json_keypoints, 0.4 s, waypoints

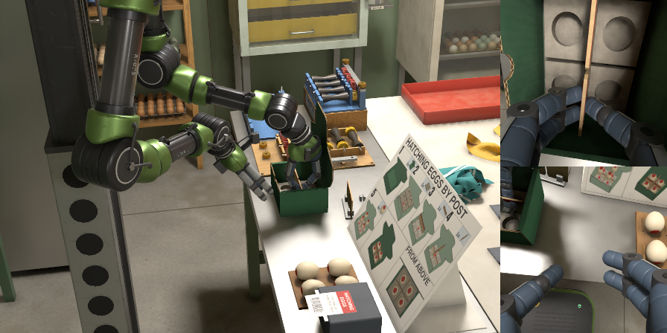R 301 -35 152, 59 -7 -81, 17 -96 21, 40, tips 0 -29 146, 12 28 146, -12 28 146. L 426 108 61, -9 0 -100, 100 0 -9, 0, tips 0 8 145, 12 -7 146, -12 -7 146. Base. Camera 129 -1533 1051, 9 87 -48, 99 -12 -4
{"right": {"points": [230.5, -26.8, 248.6, 295.6, -6.1, 145.5, 306.0, -63.9, 158.0], "thumb": [0.0, -29.4, 145.6], "index": [11.5, 27.7, 146.3], "middle": [-11.5, 27.9, 146.4]}, "left": {"points": [436.6, 107.6, 180.7, 435.6, 107.9, 60.3, 415.7, 107.8, 62.1], "thumb": [0.0, 7.8, 144.9], "index": [11.5, -7.2, 146.2], "middle": [-11.5, -7.3, 146.2]}, "base": [0.0, 0.0, 0.000]}

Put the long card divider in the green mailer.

{"right": {"points": [230.5, -26.7, 248.6, 295.5, -5.9, 145.4, 306.0, -64.2, 158.0], "thumb": [0.0, -29.4, 145.2], "index": [11.5, 27.8, 146.3], "middle": [-11.5, 27.8, 146.5]}, "left": {"points": [437.3, 107.4, 175.2, 436.3, 107.7, 54.8, 416.4, 107.6, 56.6], "thumb": [0.0, 8.9, 145.0], "index": [11.5, -8.3, 146.2], "middle": [-11.5, -8.4, 146.3]}, "base": [-0.1, 0.1, 0.000]}
